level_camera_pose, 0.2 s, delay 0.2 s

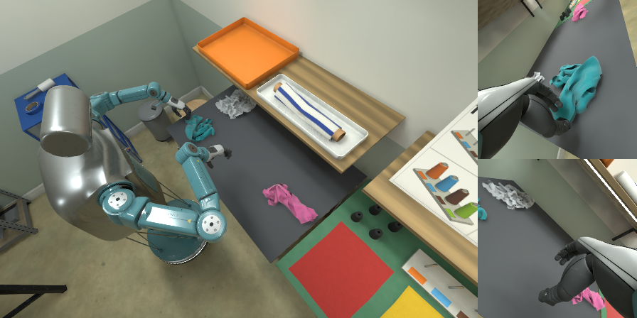R -207 871 502, 0 100 0, 80 0 60, 69, tips 15 5 125, 21 88 126, 4 88 126. L -474 1005 913, 1 100 0, -99 1 13, 30, tips 15 -25 124, 21 -69 125, 5 -69 125. Base. Camera 1073, -11 86 50, 99 13 0
R448718375500600500580500560069t500500500i500500500m500500500 L381751478501600500401501513030t500500500i500500500m500500500 B500500500

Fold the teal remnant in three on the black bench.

Rm500501499 L381752478500600501400500509030
